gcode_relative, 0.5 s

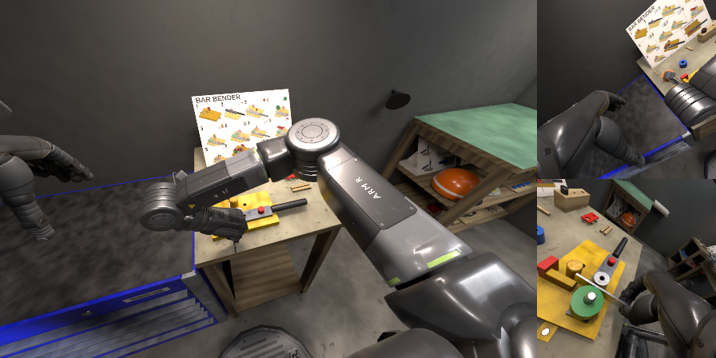R 384 -14 58, 8 -4 -100, -4 -100 4, 0, tips 15 39 124, 23 53 125, 7 53 125, -10 43 56, -22 42 51. L 362 220 301, 0 -1 -100, -100 0 0, 96, tips 15 13 123, 21 -106 124, 4 -106 125, -12 -107 121, -28 -103 103. Base. Head -17 40. Camera 98 -23 518, 70 -23 -68, -29 -96 2

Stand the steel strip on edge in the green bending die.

T1 G91 G1 X10.6 Y-1.1 Z-0.9 A-0.6 B0.4 C1.5 S0.0
